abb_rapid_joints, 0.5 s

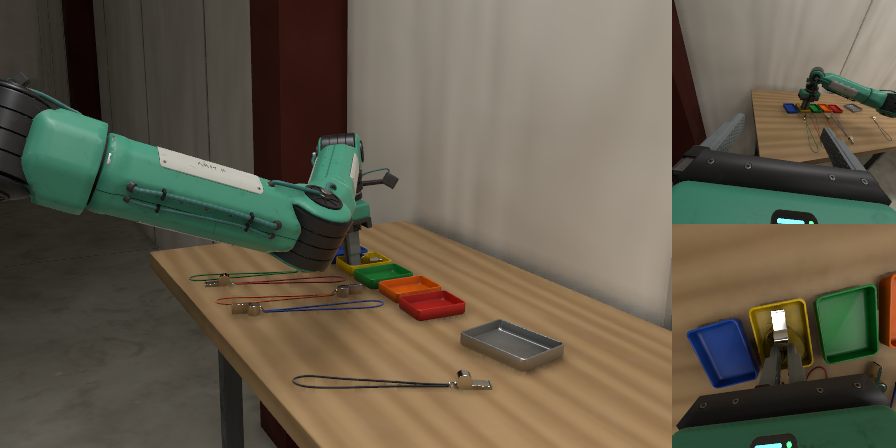R joints 58 47 -48 71 -123 95 61, 700 -479 19, 8 -10 -99, -74 -67 1, 11. L joints 39 26 -29 115 -110 51 -14, 612 25 241, 44 -88 -17, -89 -45 1, 110. Torso joints 560. Camera -598 -885 436, 92 31 -25, 32 -95 0
T_ROB_R: MoveAbsJ [58.4,46.8,-48.3,71.0,-122.5,95.5,61.2], vmax, fine, tool0;
T_ROB_R: g_MoveTo 10.6;
T_ROB_L: MoveAbsJ [39.1,26.1,-28.7,114.8,-109.8,51.4,-13.7], vmax, fine, tool0;
T_ROB_L: g_MoveTo 110.0;
Set_torso [559.9];

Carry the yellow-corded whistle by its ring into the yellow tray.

T_ROB_R: MoveAbsJ [58.6,47.5,-48.5,73.4,-123.7,95.7,62.6], vmax, fine, tool0;
T_ROB_R: g_MoveTo 25.6;
